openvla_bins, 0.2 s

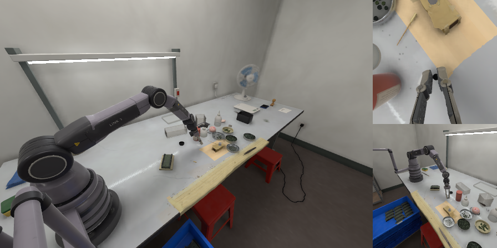R 97 119 851, 42 73 53, 21 49 -84, 9. Camera 591, 0 -86 -51

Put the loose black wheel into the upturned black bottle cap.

95 124 138 126 135 143 17
